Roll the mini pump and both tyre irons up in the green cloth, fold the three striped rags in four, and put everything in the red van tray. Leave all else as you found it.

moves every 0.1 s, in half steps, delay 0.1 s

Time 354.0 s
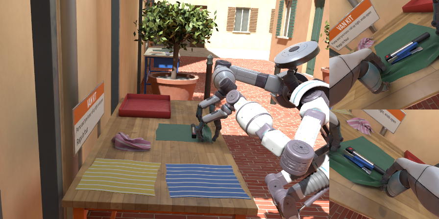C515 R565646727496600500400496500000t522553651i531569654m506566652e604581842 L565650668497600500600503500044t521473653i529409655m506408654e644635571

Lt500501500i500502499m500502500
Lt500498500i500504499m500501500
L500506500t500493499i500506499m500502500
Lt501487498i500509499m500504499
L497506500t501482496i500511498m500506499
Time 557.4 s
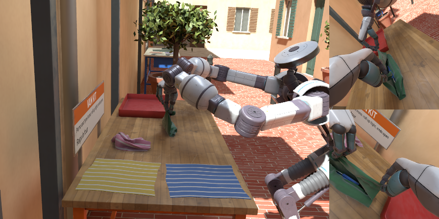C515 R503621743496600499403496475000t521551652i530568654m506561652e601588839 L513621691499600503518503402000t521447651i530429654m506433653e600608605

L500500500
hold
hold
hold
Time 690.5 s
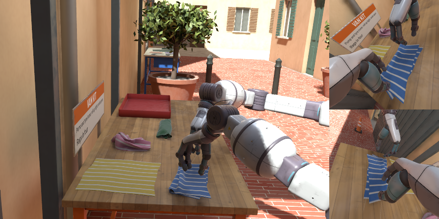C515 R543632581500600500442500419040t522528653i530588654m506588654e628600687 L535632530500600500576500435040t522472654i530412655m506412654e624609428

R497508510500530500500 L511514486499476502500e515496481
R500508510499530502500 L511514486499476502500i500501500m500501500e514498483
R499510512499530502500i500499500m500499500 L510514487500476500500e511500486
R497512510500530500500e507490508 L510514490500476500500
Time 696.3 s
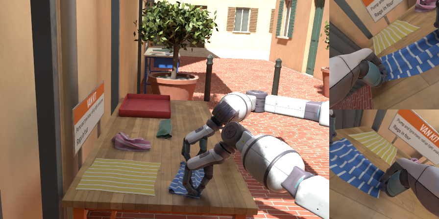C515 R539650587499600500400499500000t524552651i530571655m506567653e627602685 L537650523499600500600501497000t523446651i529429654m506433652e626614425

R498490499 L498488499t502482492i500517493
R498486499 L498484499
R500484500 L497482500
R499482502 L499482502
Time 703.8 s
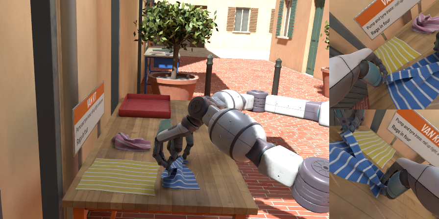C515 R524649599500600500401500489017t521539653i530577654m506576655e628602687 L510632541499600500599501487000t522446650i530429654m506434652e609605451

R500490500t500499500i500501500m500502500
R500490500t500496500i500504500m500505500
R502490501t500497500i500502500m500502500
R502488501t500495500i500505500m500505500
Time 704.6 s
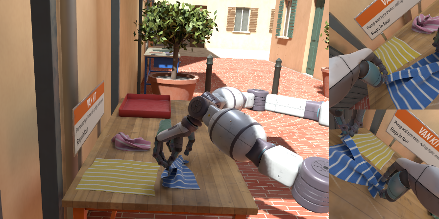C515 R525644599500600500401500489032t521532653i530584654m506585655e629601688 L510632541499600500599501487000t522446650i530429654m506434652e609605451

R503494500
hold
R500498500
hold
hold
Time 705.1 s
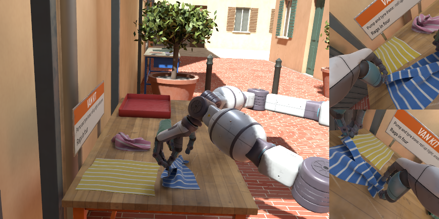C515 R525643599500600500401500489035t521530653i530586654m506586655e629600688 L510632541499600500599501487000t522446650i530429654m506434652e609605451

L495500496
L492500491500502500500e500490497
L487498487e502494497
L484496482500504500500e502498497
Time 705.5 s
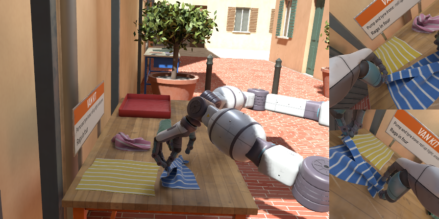C515 R525643599500600500401500489035t521530653i530586654m506586655e629600688 L508632540499600500599501486000t522446650i530429654m506434652e609604451

L482498481
L482500481500504500500
L481498482500504500500
L484498482499504502500
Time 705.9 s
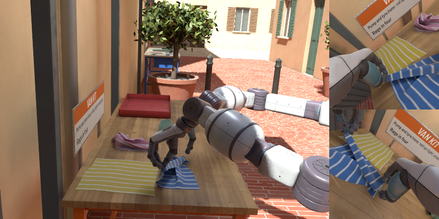C515 R525643599500600500401500489035t521530653i530586654m506586655e629600688 L504632536500600500598500483000t522446650i530429654m506434652e609603451

L484498482499504502500
R500500500 L484498482
L486498486500502500500
L489500491
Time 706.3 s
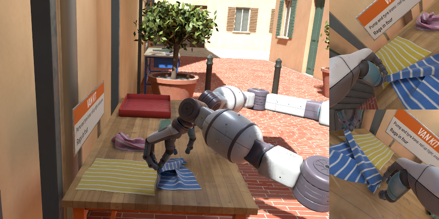C515 R525643599500600500401500489035t521530653i530586654m506586655e629600688 L501631532499600500598501480000t522446650i530429654m506434652e609603451

L494500495500502500500
hold
hold
hold
hold
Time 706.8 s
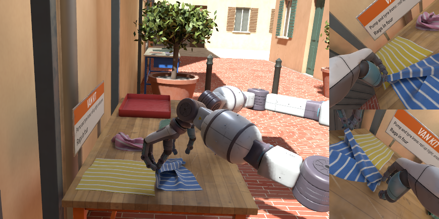C515 R525643599500600500401500489035t521530653i530586654m506586655e629600688 L500631531499600500598501480000t522446650i530429654m506434652e609603451

L496498499
L487496497
L478494498
L472494496
L471496495
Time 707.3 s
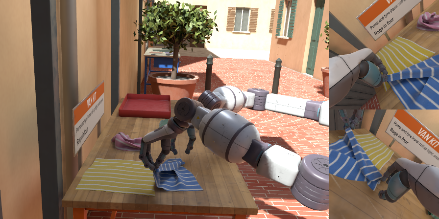C515 R525643599500600500401500489035t521530653i530586654m506586655e629600688 L496630531499600500598501480000t522446650i530429654m506434652e608603454

L472498496
L473502499e492494519
L474504500e494494518
L474510500e492498519
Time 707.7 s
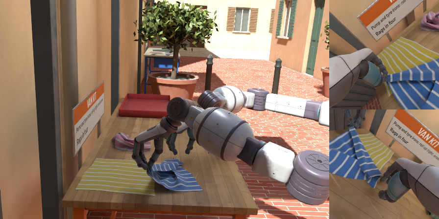C515 R525643599500600500401500489035t521530653i530586654m506586655e629600688 L490630530500600500598500480000t522446650i530429654m506434652e606601459

L474516500
L480516500
L487512500
hold
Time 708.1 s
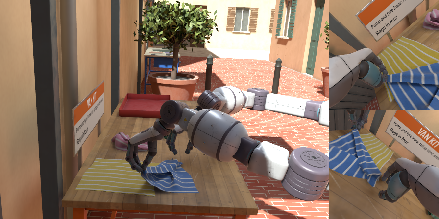C515 R525643599500600500401500489035t521530653i530586654m506586655e629600688 L485633530500600500598500480000t522446650i530429654m506434652e605602462

hold
L500500500
hold
hold
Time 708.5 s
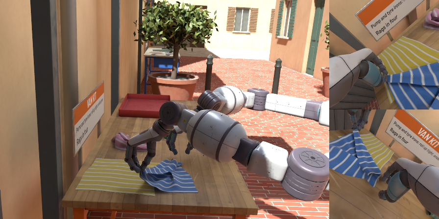C515 R525643599500600500401500489035t521530653i530586654m506586655e629600688 L485634530499600500598501480000t522446650i530429654m506434652e605602462

hold
hold
hold
R494500495499500507500t501498500i500502500m500502500
R487498487500502513500m500501500
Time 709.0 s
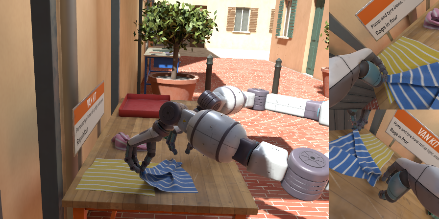C515 R525643599498600499401498489036t521530653i530586654m506587655e629600688 L485634530499600500598501480000t522446650i530429654m506434652e605602462

R482498481500506520500t500495500i500504500m500504500
R479498475499506524500t500498500i500501500m500501500
R480500477499506527500t500496500i500504500m500504500e498512499
R482502481499508530500t500498500i500501500m500501500e500514500
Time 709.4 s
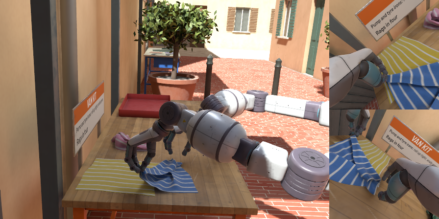C515 R519642594481598499402481494043t521526653i530590654m506590655e628603687 L485634530499600500598501480000t522446650i530429654m506434652e605602462

R486502482499508530500t500495500i500504500m500504500
R490502484499506527500t500498500i500501500m500501500
R493502489498504522500t500496500i500504500m500504500
R495504493497502513500t500495500i500506500m500506500
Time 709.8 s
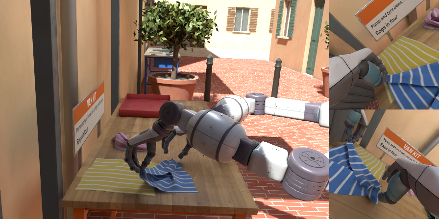C515 R516642591462592500408462499050t521523653i530593654m506593655e628607687 L485634530499600500598501480000t522446650i530429654m506434652e605603462

R495508496
R497514498
R497518498
R497520498
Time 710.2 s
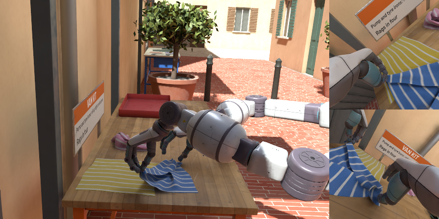C515 R515645590460592499408460499059t521518653i530598654m506598655e628610686 L485634530499600500598501480000t522446650i530429654m506434652e605603462

R498518499
R500514500
Rt501499500e500498500
Rt501498500
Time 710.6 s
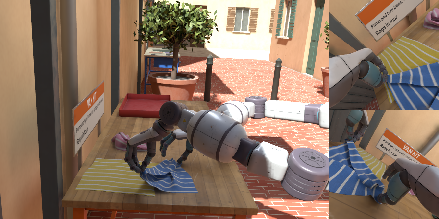C515 R515646590460592499408460499058t521520653i530598654m506598655e628610686 L485633530499600500598501480000t522446650i530429654m506434652e605602462

Rt501497501
Rt501496501
hold
R503510502t501495501
R509510502
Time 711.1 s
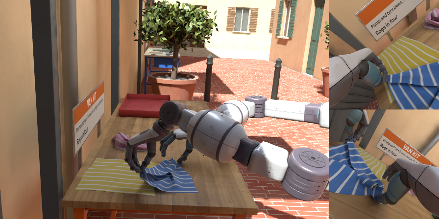C515 R515646590460592499408460499058t521520653i530598654m506598655e628610686 L485634530499600500598501480000t522446650i530429654m506434652e605602462

R515508504t501494500
R518508506t500492500
R521508506t500491500
R521508506502500501500t499491500
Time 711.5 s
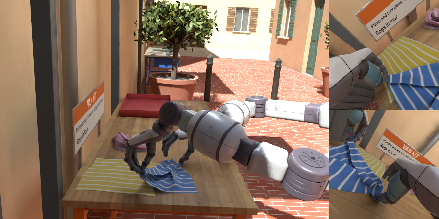C515 R518646591460592499408460499057t522521653i530598654m506598655e630610688 L485634530499600500598501480000t522446650i530429654m506434652e605602462

R521508506t499491500
R521508506t499491500
R521508506e510496510
R521508506t499491501
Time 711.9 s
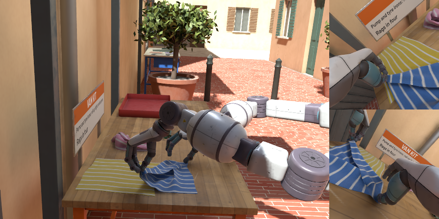C515 R523646592459591500409459499059t522519653i530598654m506598655e632610691 L485634530499600500598501480000t522446650i530429654m506434652e605603462

R521508506
R521508506t499492501
R521510506
R519510508t499492500
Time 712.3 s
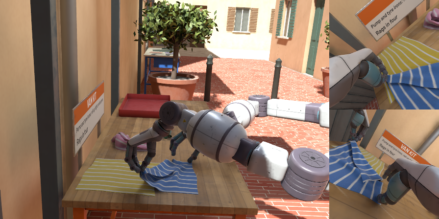C515 R527646593459591500409459499060t522518654i530598654m506598655e634610693 L485634530499600500598501480000t522446650i530429654m506434652e605602462

R516510505t498492500
R512510504500500500500
R506510502
hold
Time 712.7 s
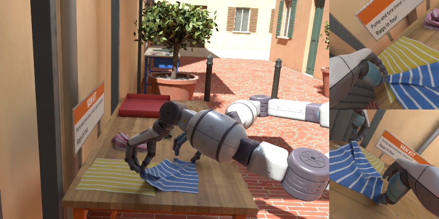C515 R530646594459591500409459500060t521518654i530598654m506598655e636610694 L485634530499600500598501480000t522446650i530429654m506434652e605602462

Rt499491499
hold
Rt500495500 L500502500
R500506500501500498500t500497500i500499500m500499499 L513504500
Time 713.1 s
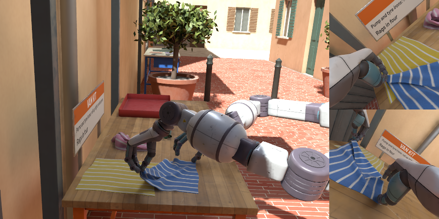C515 R530646594460591500409460500060t521518653i530598654m506598655e636610694 L485634530499600500598501480000t522446650i530429654m506434652e605603462

R500502500501500496500t500499501i500498500m500498500 L527506501500498500500
R500496500501500496500t500501500m500499500 L543510503500494500500
R500492500499502494500t501506500i500496500m500498500 L552512502500494500500e519510456
R498488499501502493500t500503500i500499500 L547508502501494498500e516504464
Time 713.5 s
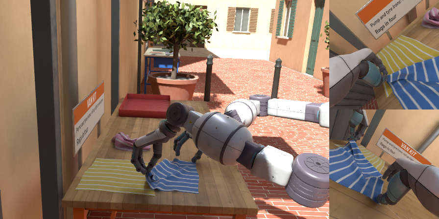C515 R531646594463593500407463500056t521520653i530596654m506597654e635609694 L494636531499600500598501483000t522446650i530429654m506434652e608605455

R498488499500500490500t500504500i500497500m500498500 L533504500t502482493i499516494e511500476
R498492499500500490500t500500501i500499500 L522502502501498498500t501488496i500512496m501501500
R498494499501502493500t500502500i500498500 L514502501t500501500i500504499m500497501
R498496499501502493500t500507499i500496499m500498499 L510500500t499511502i500498500m500493502
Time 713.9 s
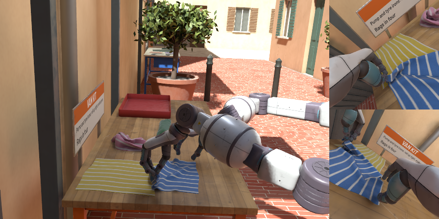C515 R531644594469595500405469501052t521522654i530594654m506595654e633607692 L499636531499600500599501485000t523447651i530430654m506433653e610605450

R498496499499500492500t500501500i500499500m500498500 L509500502500498500500t499510502i500499500m500495501
R500498500499500492500t500502500i500499500m500499500 L507498501t499511502i500494501m500494501
R500498500501502493500t500498501e492486494 L508500499t500504501i500497500m500498500
R498500499502502491500t500501500 L510500500t500505500i500495500m500495500
